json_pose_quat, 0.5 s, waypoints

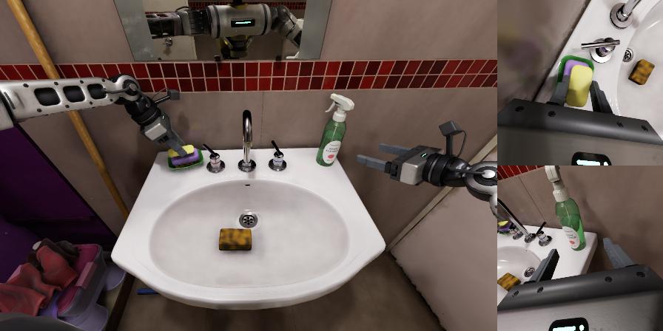R 612 -170 949, 64 70 -34, 74 -67 0, 84. L 529 364 912, 26 -34 -90, -79 -61 0, 39. Base. Head 17 42. Camera 120 24 1278, 71 22 -67, 29 -96 0
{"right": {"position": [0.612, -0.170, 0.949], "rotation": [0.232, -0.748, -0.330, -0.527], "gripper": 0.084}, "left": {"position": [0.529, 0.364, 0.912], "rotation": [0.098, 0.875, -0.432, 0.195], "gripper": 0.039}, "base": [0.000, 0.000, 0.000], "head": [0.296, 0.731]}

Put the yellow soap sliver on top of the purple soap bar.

{"left": {"position": [0.541, 0.364, 0.898], "rotation": [0.096, 0.877, -0.428, 0.196], "gripper": 0.033}}
